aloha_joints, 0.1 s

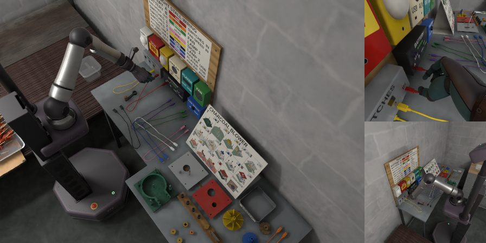R joints -27 57 -8 93 105 -44 11, 638 57 87, 62 -1 -79, -2 -100 0, 9, tips 15 30 124, 15 64 125, 6 44 72, -10 41 62, -21 39 57. Torso joints 753. Base. Camera 27 -1000 1634, 32 39 -87, 79 -61 1
[-0.478, 0.992, -0.141, 1.619, 1.835, -0.771, 0.191, 0.09, 0.015, 0.030, 0.124, 0.015, 0.064, 0.125, 0.006, 0.044, 0.072, -0.010, 0.041, 0.062, -0.021, 0.039, 0.057, 0.753, 0.000, 0.000, 0.000]

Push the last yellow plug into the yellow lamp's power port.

[-0.542, 1.054, -0.077, 1.497, 1.916, -0.877, 0.141, 0.10, 0.015, 0.029, 0.124, 0.015, 0.064, 0.125, 0.006, 0.044, 0.074, -0.010, 0.041, 0.064, -0.021, 0.039, 0.059, 0.753, 0.000, 0.000, 0.000]
